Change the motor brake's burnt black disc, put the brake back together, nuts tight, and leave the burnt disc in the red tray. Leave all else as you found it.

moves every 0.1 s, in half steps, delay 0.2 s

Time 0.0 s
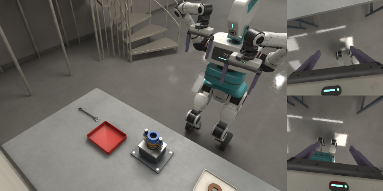C539 R586640518500600500424500565128e567590589 L619647439500600500424500565128e688597463

hold
R500496500 L500496500
R500486500e500486500 L500486500e500486500
R500474500e500472500 L500474500e500472500
R500462500e500462500 L500462500e500462500
R500452500e502458499 L500452500e498458501
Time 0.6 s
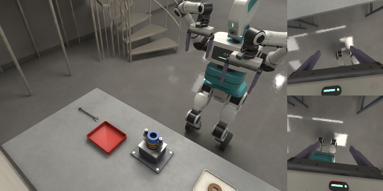C539 R586637518500600500424500565128e568589588 L619645439500600500424500565128e688596463

R500448500e501456497 L500448500e497456503
R500454500e500458500 L500454500e498458501
R500460500e500458500 L500460500e500460500
R500462500e500460500 L500462500e502460499
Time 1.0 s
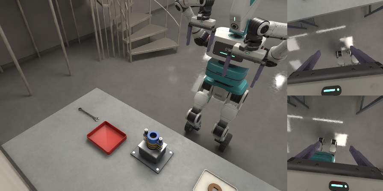C539 R586627518500600500424500565128e568580588 L619634439500600500424500565128e688587464

R500460500e500460500 L500460500e500460500
R500460500e500460500 L500458500e500460500
R500460500e500460500 L500460500e500460500
R500460500e500460500 L500460500e500460500
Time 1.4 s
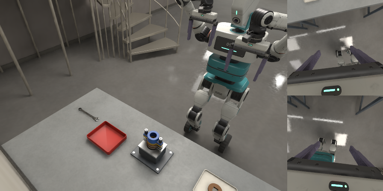C539 R586619518500600500424500565128e568572588 L619627439500600500424500565128e688578464

R500460500e500460500 L500460500e500460500
R500462500e498460501 L500462500e500460500
R500462500e498460501 L500462500e500460500
R500466500e498460501 L500466500e501460497
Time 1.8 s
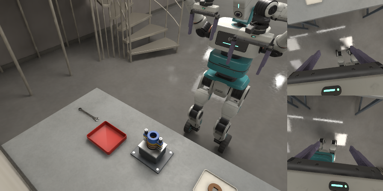C539 R586609518500600500424500565128e568563588 L619617439500600500424500565128e688569464

R500476500e497466503 L500476500e505464496
R500490500 L500490500
hold
hold
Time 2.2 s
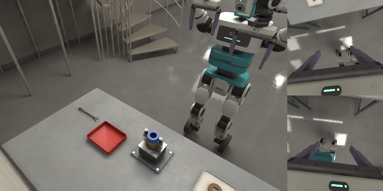C539 R586603518500600500424500565128e567554588 L619610440500600500424500565128e688561463

hold
hold
B502500499
B509500496
B520500490
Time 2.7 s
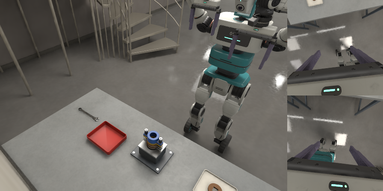C539 R586603518500600500424500565128e567554588 L619610440500600500424500565128e688560463

B532500485
B542499480
B550499476
B557498473
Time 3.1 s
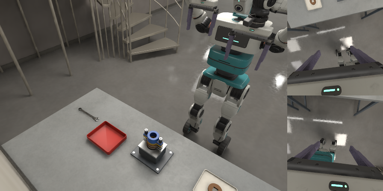C539 R580603515500600500426500567128e563554585 L611610435500600500426500567128e680560457

R498500501 B562498471
L496502499 B565498469
B566498468
B565498469
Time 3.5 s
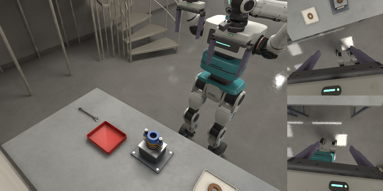C539 R560603504500600500431500573128e549554576 L584610422500600500431500573128e655560439

B561499470
B557499472
B551499476
L503498501 B542499480
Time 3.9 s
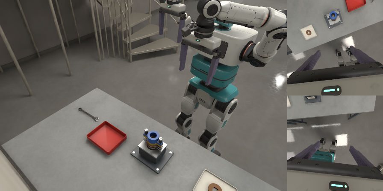C539 R535603494500600500439500579128e531554566 L551611410500600500439500579128e624560420

B532499484
B522499489
L504496501 B512500495
B507500503
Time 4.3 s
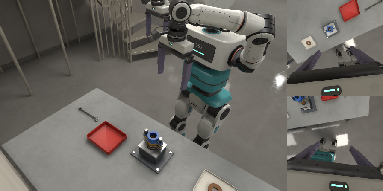C539 R519603488500600501443500582128e518554561 L530611404500600500443500582128e602560409

B513500516
B526501533
R496502493 L496504495 B539502547
R494504489 L497506491 B549503558
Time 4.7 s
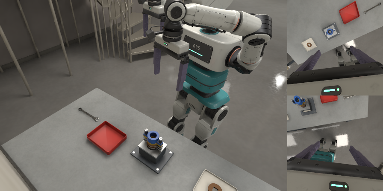C539 R515603485500600500443500582128e514554557 L526610401500600500443500582128e599560406

B556503566
B558503569
B556503568
B551503562
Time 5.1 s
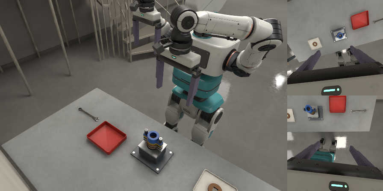C539 R504603457500600500430500571128e491554528 L530610376500600500430500571128e601560393

B544503553
B533502540
B520501525
R500498506 L500498506 B507500510
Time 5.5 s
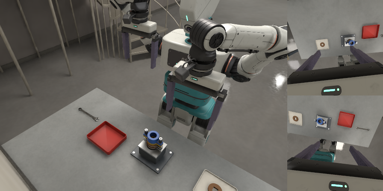C539 R498603424500600501418500557128e472554492 L539611349500600500418500557128e605560380

L498496507
hold
hold
hold
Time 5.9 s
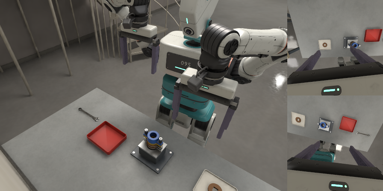C539 R498603416500600501415500553128e469554483 L542610343500600500415500553128e606560377

hold
hold
hold
R500500500
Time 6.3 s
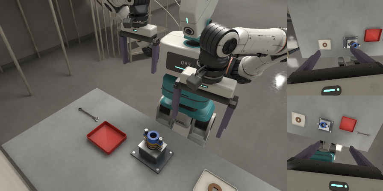C539 R498603417500600500415500553128e469554483 L541610343500600500415500553128e606560377

hold
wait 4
B498500500
B490500500
B478500500
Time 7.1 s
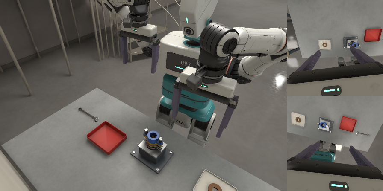C539 R498603417500600500415500553128e469554483 L541610343500600500415500553128e606560377

B472500500
B478500500
hold
hold
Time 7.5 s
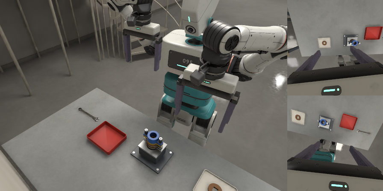C539 R502603423500600501415500553128e473554490 L546610350500600500415500553128e610560384

hold
hold
hold
hold
